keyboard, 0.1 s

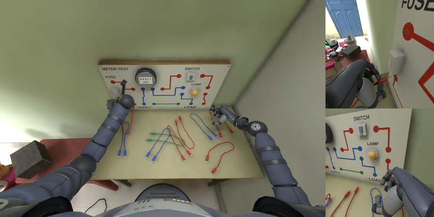R 272 573 394, -67 72 19, 0 -26 97, 17, tips 17 25 106, 17 69 108, 6 44 74, -10 40 66, -22 39 60. L -281 581 493, -2 83 56, 100 0 5, 2, tips 18 -34 106, 19 -57 108, 7 -44 65, -10 -42 58, -22 -41 52. Base. Head 0 52. Camera 695, 0 78 62, 100 0 0

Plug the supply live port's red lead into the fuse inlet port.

L> a1 f1 w1 k2 e2 x2
